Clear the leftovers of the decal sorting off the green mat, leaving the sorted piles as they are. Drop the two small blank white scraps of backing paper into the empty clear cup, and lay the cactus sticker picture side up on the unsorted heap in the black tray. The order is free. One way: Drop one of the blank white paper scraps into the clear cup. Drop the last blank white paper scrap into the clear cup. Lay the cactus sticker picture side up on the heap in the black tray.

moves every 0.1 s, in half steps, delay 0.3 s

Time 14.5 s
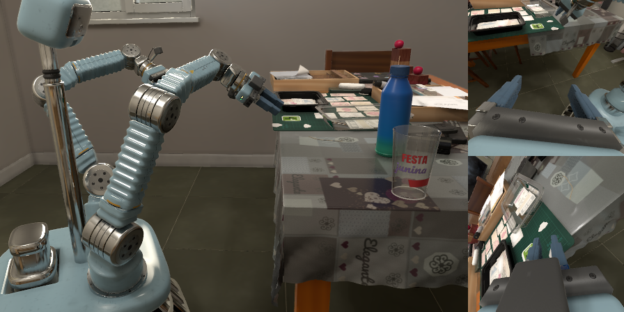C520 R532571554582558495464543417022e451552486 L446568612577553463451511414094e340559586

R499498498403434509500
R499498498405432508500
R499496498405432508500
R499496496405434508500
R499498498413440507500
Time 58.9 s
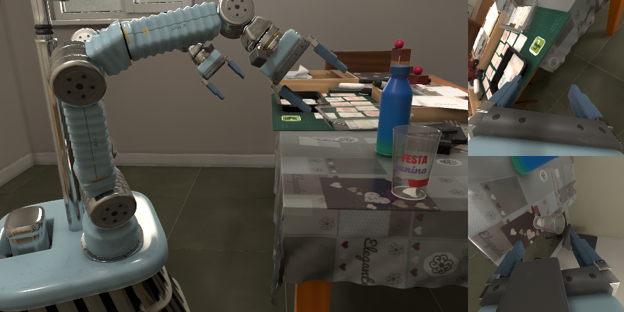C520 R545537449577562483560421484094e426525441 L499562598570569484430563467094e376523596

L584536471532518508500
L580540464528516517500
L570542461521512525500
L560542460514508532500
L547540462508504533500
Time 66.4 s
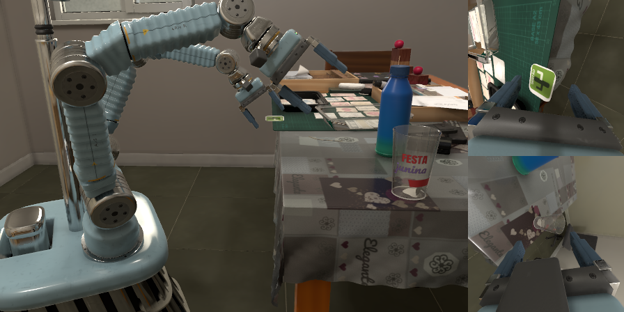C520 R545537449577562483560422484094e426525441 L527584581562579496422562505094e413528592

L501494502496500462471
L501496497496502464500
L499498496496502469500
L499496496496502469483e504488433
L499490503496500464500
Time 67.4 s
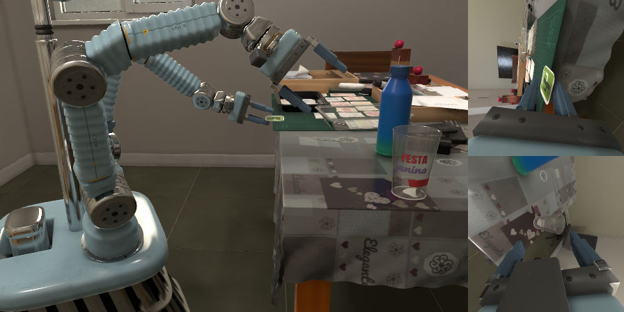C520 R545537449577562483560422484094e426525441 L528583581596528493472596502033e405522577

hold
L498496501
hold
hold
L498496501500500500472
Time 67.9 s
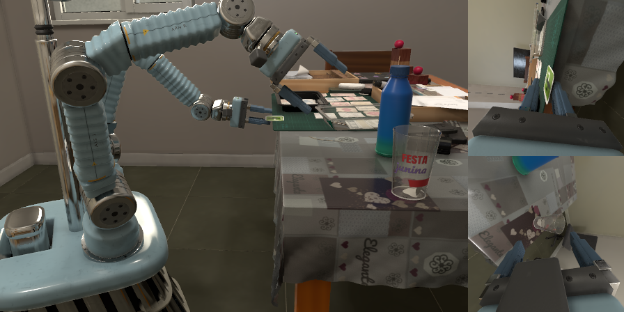C520 R545537449577562483560422484094e426525441 L528583581599514493486599501028e409523574

hold
hold
hold
hold
hold
L497492499
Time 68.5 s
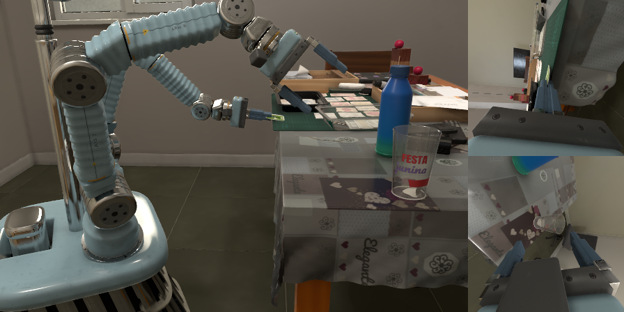C520 R545537449577562483560422484094e426525441 L528583581599514493486599502000e409523574

L497482499499500503500
L498472501
L498470501501500504500
L498476501501500504500
hold
hold
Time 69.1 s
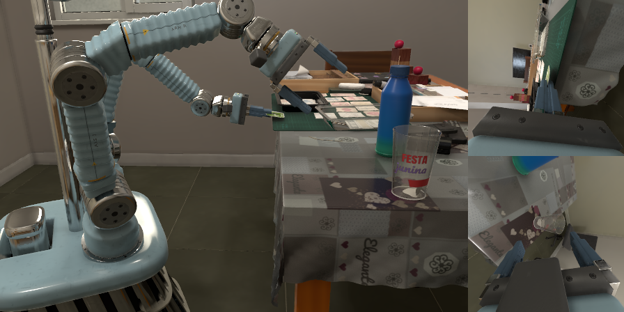C520 R545537449577562483560421484094e426525441 L528580581599516493484599501000e407522575

hold
hold
hold
L497498499
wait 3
L500492500499500506500
L502486499502500513500
L504476499501500523500
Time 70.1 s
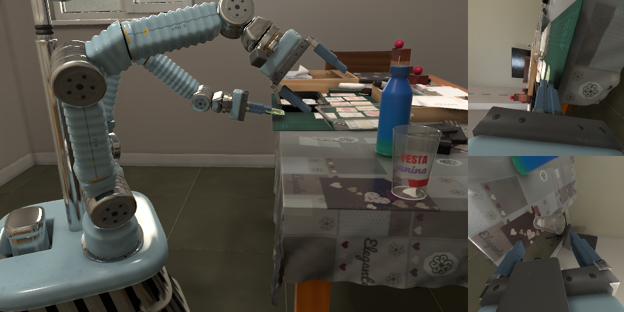C520 R545537449577562483560422484094e426525441 L528578581598518493483598502000e405522576

L504470499503500529500
L502472503501500528500
L501478504502500521500
L501482504501500516500
L501482502503500515500
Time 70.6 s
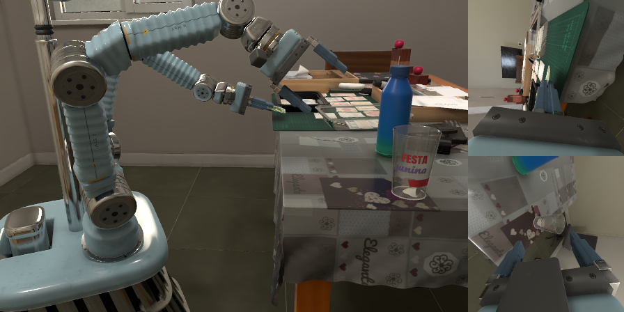C520 R545537449577562483560421484094e426525441 L529574581594534494466594502000e400522583

L502478503503500515500
L512474514503500522500
L525468531501500531500
L539472556501502528500
L551480577499502517500
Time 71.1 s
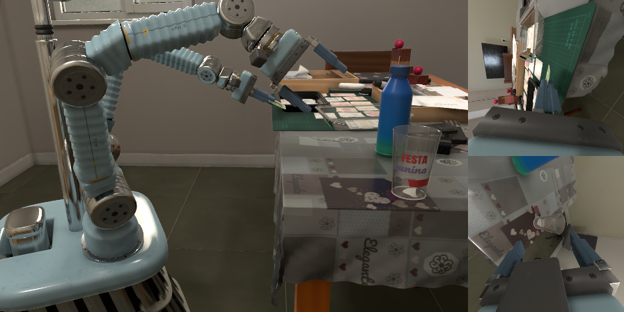C520 R545537449577562483560421484094e426525441 L530570582588546495454589503000e400524592

L559490593500500507500
L563492600501500504500
L561494601
L559494597501500502500
L553500587
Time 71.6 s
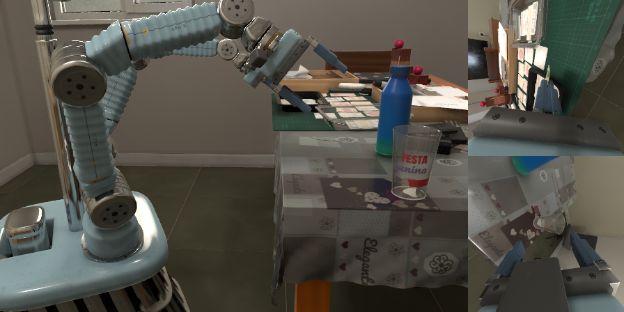C520 R545537449577562483560421484094e426525441 L540565597578562495438578504000e414531600

L544510571500500500500
L534520552500500500500
L526528540
L519530528
L513528520
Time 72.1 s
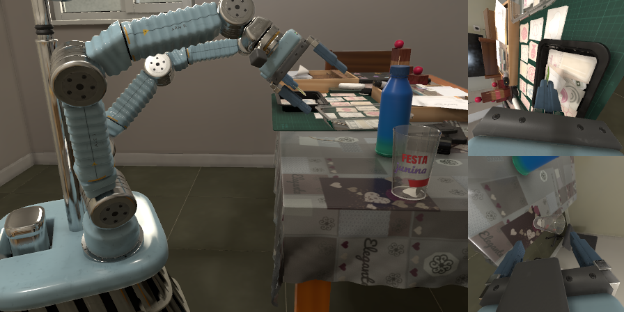C520 R545537449577562483560421484094e426525441 L555566621576564494436577505000e436549606

L507516510
L502506503500498500500
hold
hold
hold
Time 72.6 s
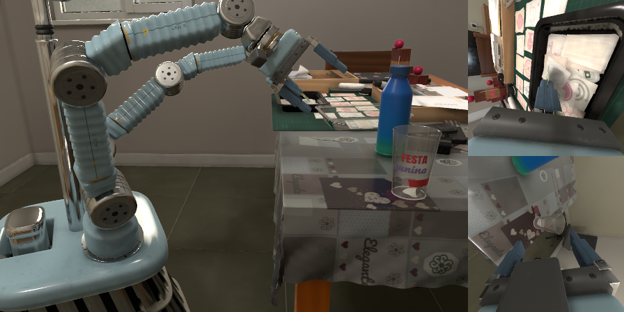C520 R545537449577562483560421484094e426525441 L559573627576564494436577505000e440554607

L498500501
L498504501
L498508501
L497506499500500500524
hold
hold
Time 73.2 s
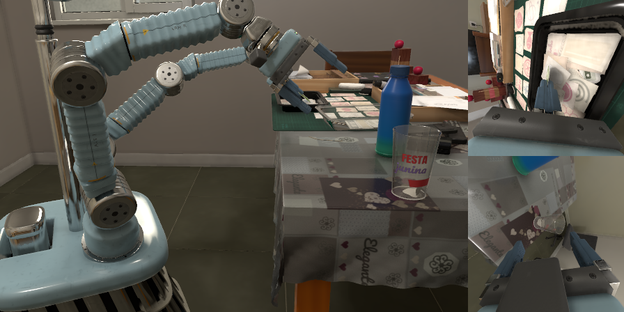C520 R545537449577562483560421484094e426525441 L559574627576565495436576504000e439554607

hold
hold
L496498501501500502500
L491500501
L488502500502500506500
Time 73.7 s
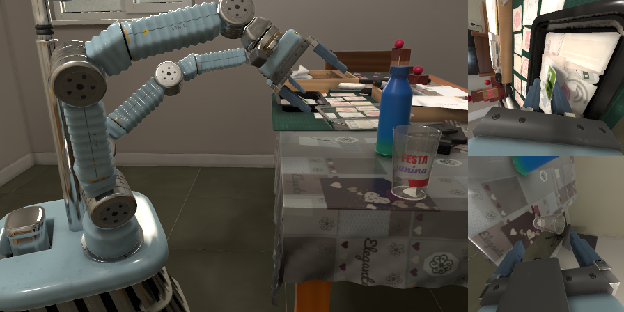C520 R545537449577562483560421484094e426525441 L559575627576565495436576504024e439554608

L485502503501500509500
L484502501500500512500
L479504502500500514500
L479502502500500514500
L478502500502500513500
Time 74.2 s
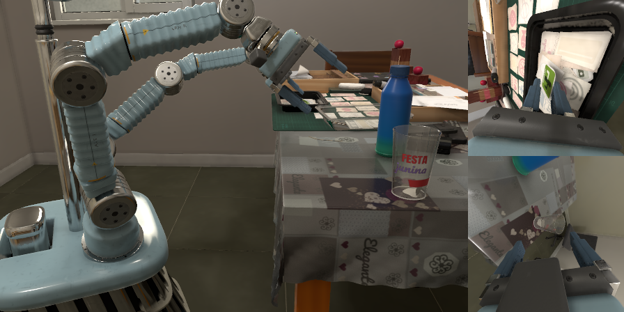C520 R545537449577562483560421484094e426525441 L557576627572569495431572505024e439553607

L479500502502500511500
L481498500501500509500
hold
hold
hold
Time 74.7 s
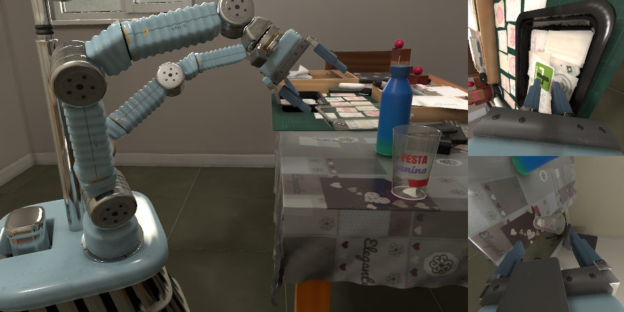C520 R545537449577562483560421484094e426525441 L553577627565576496424565505024e441554606

L494480502
L491460501499500498500
L486436500499500496500
L481420500499500496540
L465408501500500493540
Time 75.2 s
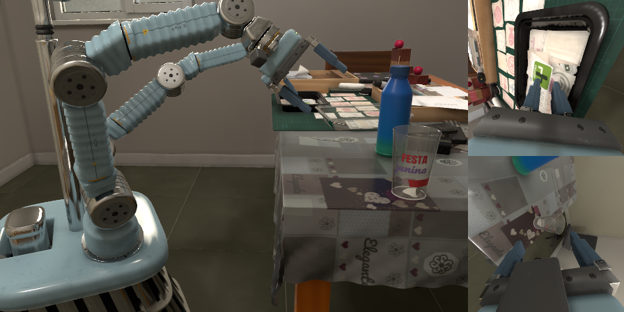C520 R545537449577562483560421484094e426525441 L551574627564577496423564505024e442554605

L452408503499500491540
L438408505501500490540
L441420505499500491533
L454442504500500493500
L469460504498500494500
